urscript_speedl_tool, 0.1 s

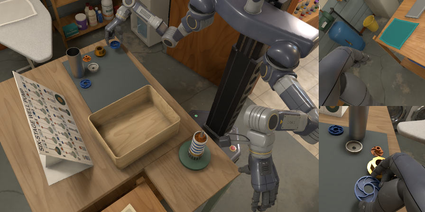R -201 1050 1176, 12 90 -41, -96 -1 -30, 33, tips 15 14 124, 15 79 126, 6 44 72, -10 40 63, -21 39 57. L 303 795 275, 1 100 0, -21 0 98, 96, tips 15 12 123, 21 -106 124, 4 -106 125, -13 -107 122, -28 -104 102. Base. Camera 1126, 4 81 58, 100 -5 0

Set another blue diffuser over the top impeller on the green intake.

speedl(in_tool([0.272, -0.051, -0.014, 0.25, -0.04, -0.56]), a=5) # right
rq_move(207) # right
set_thumb([0.000, 0.000, 0.000]) # right
set_index([-0.002, -0.010, 0.000]) # right
set_middle([0.000, 0.000, 0.000]) # right
set_ring([0.000, 0.000, 0.000]) # right
set_little([0.000, 0.000, 0.000]) # right
speedl(in_tool([0.000, 0.000, 0.000, 0.00, 0.00, 0.00]), a=5) # left
rq_move(0) # left
set_thumb([0.000, 0.000, 0.000]) # left
set_index([0.000, 0.000, 0.000]) # left
set_middle([0.000, 0.000, 0.000]) # left
set_ring([0.000, 0.000, 0.000]) # left
set_little([0.000, 0.000, 0.000]) # left
set_base([0.000, 0.000, 0.00])
